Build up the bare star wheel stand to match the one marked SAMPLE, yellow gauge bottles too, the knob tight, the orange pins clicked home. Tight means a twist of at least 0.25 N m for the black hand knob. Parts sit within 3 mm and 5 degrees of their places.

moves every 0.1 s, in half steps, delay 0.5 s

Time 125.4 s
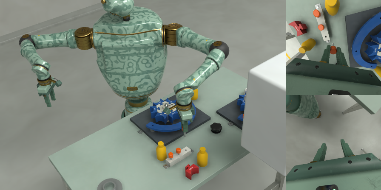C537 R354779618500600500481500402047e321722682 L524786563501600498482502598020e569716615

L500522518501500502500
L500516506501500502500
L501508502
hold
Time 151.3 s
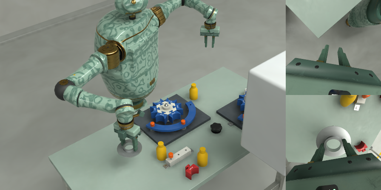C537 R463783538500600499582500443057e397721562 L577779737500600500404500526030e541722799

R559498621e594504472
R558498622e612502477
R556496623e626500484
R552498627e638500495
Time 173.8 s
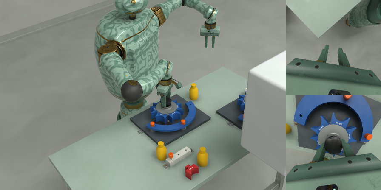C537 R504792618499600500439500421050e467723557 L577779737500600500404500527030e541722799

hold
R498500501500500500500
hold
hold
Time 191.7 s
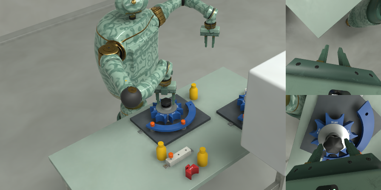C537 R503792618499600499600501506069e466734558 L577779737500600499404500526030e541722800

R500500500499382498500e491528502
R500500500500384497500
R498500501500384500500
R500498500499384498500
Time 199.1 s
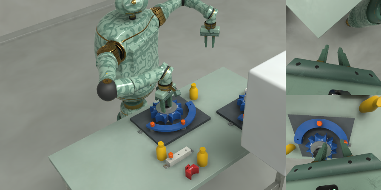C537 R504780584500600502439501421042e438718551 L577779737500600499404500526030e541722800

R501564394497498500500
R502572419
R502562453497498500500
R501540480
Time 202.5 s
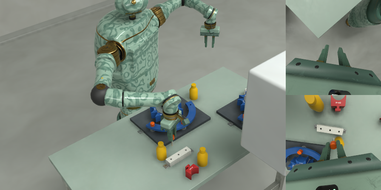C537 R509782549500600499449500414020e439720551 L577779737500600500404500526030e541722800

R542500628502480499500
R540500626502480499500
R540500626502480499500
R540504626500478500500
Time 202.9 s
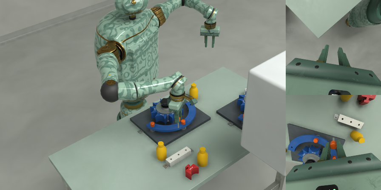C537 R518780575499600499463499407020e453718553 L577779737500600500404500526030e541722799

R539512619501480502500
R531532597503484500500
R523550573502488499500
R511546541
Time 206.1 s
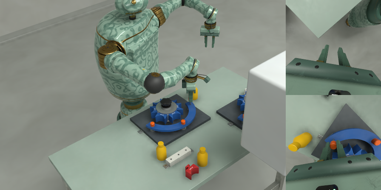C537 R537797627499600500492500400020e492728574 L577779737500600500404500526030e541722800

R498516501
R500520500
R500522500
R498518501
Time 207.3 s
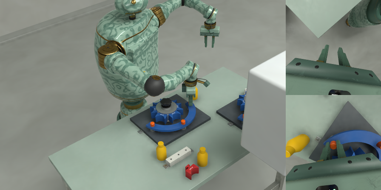C537 R537803627499600500492500400020e492732574 L577779737500600500404500526030e541722800

R498500501
hold
hold
hold
R498498501
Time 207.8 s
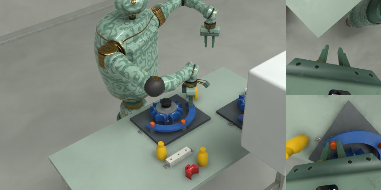C537 R537804627499600500492500400020e492732574 L577779737500600499404500526030e541722800

hold
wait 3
R498496501
hold
hold
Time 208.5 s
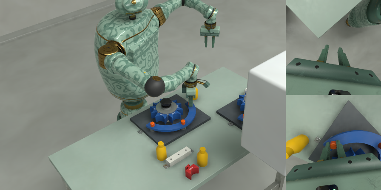C537 R537804627499600500492500400020e492732574 L577779737500600500404500526030e541722800

hold
hold
R498498501500500500500
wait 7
R498498501500500500510
R498498501500500500509
hold
hold
hold
R500490500
R500474500
R501448504
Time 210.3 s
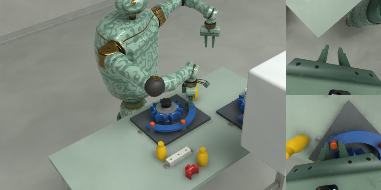C537 R537804627499600500492500400029e492732574 L577779737500600500404500526030e541722800

R503430516500500500518
R511430549
R517444581
R523468607500500500500
R525486615
R520496599502500499500
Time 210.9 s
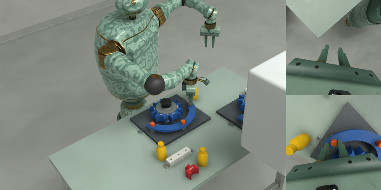C537 R537796628499600500491500400029e493725574 L577779737500600500404500526030e541722800

R513500570
R507508536
R503514513
R500512503
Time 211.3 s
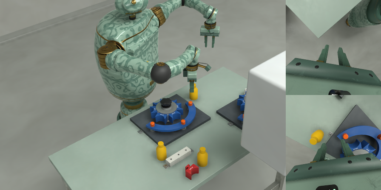C537 R541787646499600500491500400047e504719590 L577779737500600500404500526030e541722799

R498506501
hold
hold
hold
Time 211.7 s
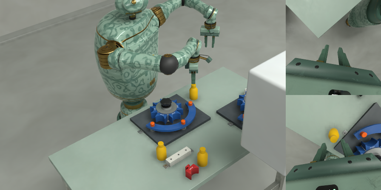C537 R544787658500600500491500400047e508719597 L577779737500600500404500527030e541722799

R500506497
R500514494499500498500e500518500
R500528494
R500536494
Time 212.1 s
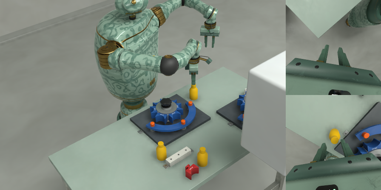C537 R544789659500600501491501400047e509720598 L577779737500600499404500526030e541722800

R500530497
R500520497
R500510500
R500506500500500500460
R498502501500500500460
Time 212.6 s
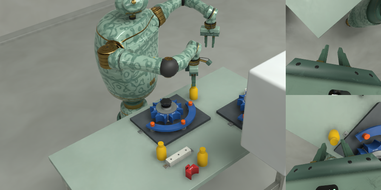C537 R544793658500600500492500400047e508725597 L577779737500600499404500526030e541722800

R497500500500500500468
hold
R500498500
R500492500
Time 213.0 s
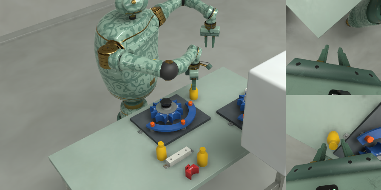C537 R545797657500600500491500400046e508727597 L577779737500600500404500526030e541722800

R499480498
R494452487
R486426472
R472408440
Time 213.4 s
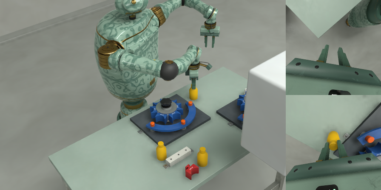C537 R544798657500600500491500400025e508727597 L577779737500600500404500526030e541722800

R459406409498500501500
R449424388
R447450380e414474403
R445474378
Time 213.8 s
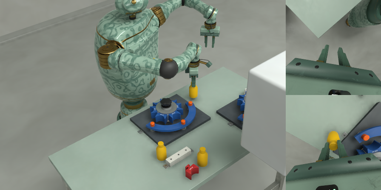C537 R544791656500600500492500400025e508724596 L577779737500600499404500527030e541722800

R445490378
R444496380
R445502384
R453512403498500501500
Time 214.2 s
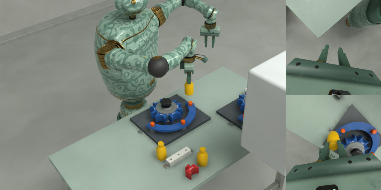C537 R535774637501600500492500400025e497710580 L577779737500600499404500527030e541722800

R467524428
R482528460
R493524485
R497516497
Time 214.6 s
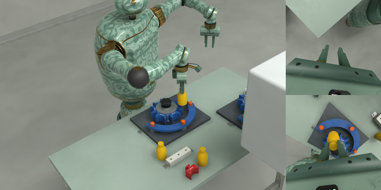C537 R522772609501600501492501400025e470711559 L577779737500600499404500526030e541722800

hold
hold
hold
hold
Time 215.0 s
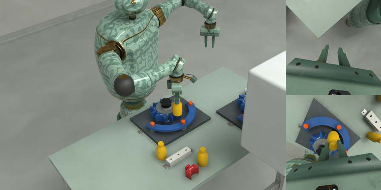C537 R517777599500600500492500400025e461716555 L577779737500600499404500526030e541722800

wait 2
R500500500
R500502503
R500504503
R498506501
R498508501
R498510501
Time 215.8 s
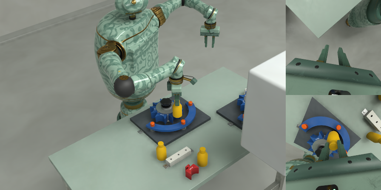C537 R517778599500600500492500400025e461716555 L577779737500600500404500526030e541722800

R500510500
R500510500
R498510501
R498510501
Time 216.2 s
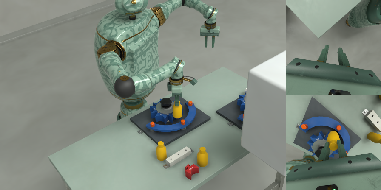C537 R517780599500600500492500400025e461717555 L577779737500600500404500526030e541722800

R500510500
R500510500
R500508500
R498508501
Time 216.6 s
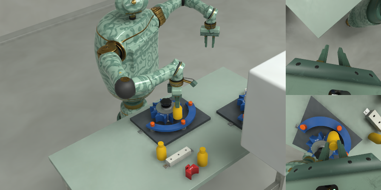C537 R517782599500600500492500400025e461719555 L577779737500600500404500526030e541722800

R498510501
R498510501
R500510500
R499510498
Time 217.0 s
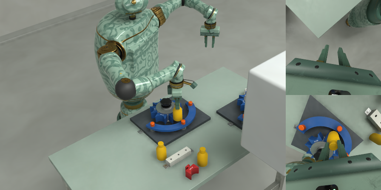C537 R517785599500600500492500400025e462720555 L577779737500600500404500526030e541722800

R499510498
R498508501
R498508501
R498510501
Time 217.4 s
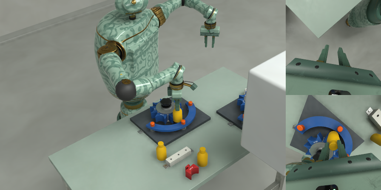C537 R517787599500600500492500400025e462721555 L577779737500600500404500526030e541722800

R500510500
R500510500
R500510500
R498510501
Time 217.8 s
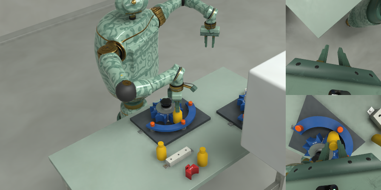C537 R517789599500600500492500400025e462723555 L577779737500600500404500526030e541722800

R498508501
R500508500
R500506500
hold
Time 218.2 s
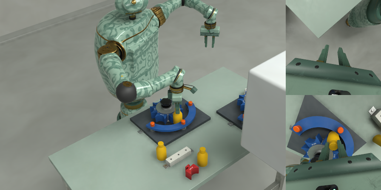C537 R517792599500600500492500400025e462724555 L577779737500600500404500526030e541722800

R498504501
hold
R500498500
hold
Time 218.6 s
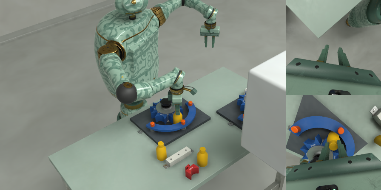C537 R517793599500600500492500400025e462725556 L577779737500600499404500526030e541722800

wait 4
R498500501500500500510
hold
hold
hold
R499498498
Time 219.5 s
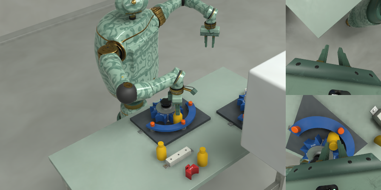C537 R517793599500600500492500400025e462725556 L577779737500600500404500526030e541722800

R499490498
R499476498
R497456497
R493444485500500500512
R482454458
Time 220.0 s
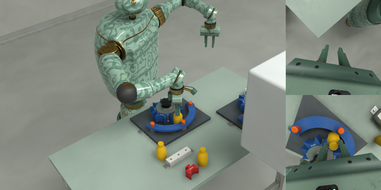C537 R517793599500600500492500400035e462725555 L577779737500600500404500526030e541722800

R468474430
R458490402
R452496386
R448498381
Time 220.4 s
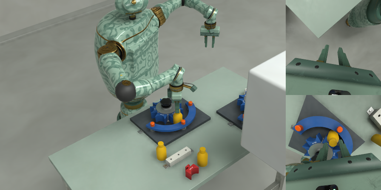C537 R517785598500600500492500400047e460721555 L577779737500600499404500526030e541722800

R448500381
R448502384
R452506389
R461520409
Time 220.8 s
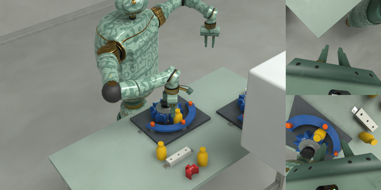C537 R509782579500600500492500400047e442720551 L577779737500600499404500526030e541722800

R472534437
R485534468
R495526488
R499514498
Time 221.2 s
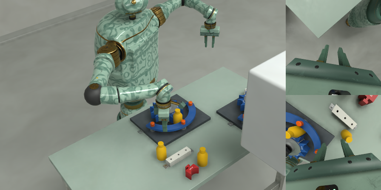C537 R499782558500600501492501400047e429722552 L577779737500600499404500526030e541722800

hold
hold
hold
hold
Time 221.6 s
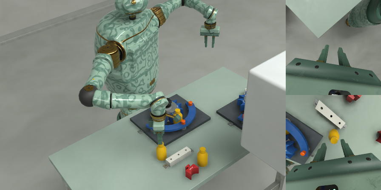C537 R494788546500600501492501400047e423724553 L577779737500600500404500526030e541722800

R500506500
R500514500
R500526500
R500532500
R500528500
R500518500
